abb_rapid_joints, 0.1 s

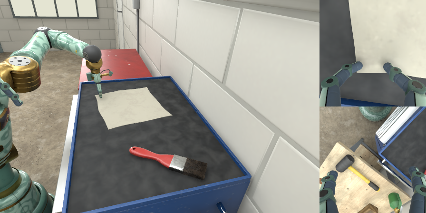R joints 147 19 -113 74 137 -101 -40, 384 -57 257, 0 0 -100, 0 100 0, 83, tips 0 -50 96, 0 49 97. L joints 79 135 -76 138 -83 82 -33, 135 398 17, 3 4 -100, 80 -60 0, 25, tips 0 18 97, 0 -17 96. Torso joints 356. Camera 712 -141 425, -40 75 -52, 87 49 4
T_ROB_R: MoveAbsJ [146.8,18.9,-112.9,74.5,137.0,-101.2,-39.9], vmax, fine, tool0;
T_ROB_R: g_MoveTo 83.2;
T_ROB_R: Set_thumb [0.0,-49.5,96.4];
T_ROB_R: Set_index [0.0,49.0,96.9];
T_ROB_L: MoveAbsJ [79.3,134.8,-76.4,137.6,-83.1,81.7,-32.9], vmax, fine, tool0;
T_ROB_L: g_MoveTo 25.0;
T_ROB_L: Set_thumb [0.0,18.5,96.6];
T_ROB_L: Set_index [0.0,-17.4,96.2];
Set_torso [356.2];

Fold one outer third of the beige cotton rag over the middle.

T_ROB_R: MoveAbsJ [146.8,18.8,-112.9,74.4,137.1,-101.2,-39.9], vmax, fine, tool0;
T_ROB_L: MoveAbsJ [79.1,134.6,-78.8,137.7,-85.0,79.8,-32.7], vmax, fine, tool0;
T_ROB_L: g_MoveTo 25.1;
T_ROB_L: Set_index [0.0,-17.9,96.1];
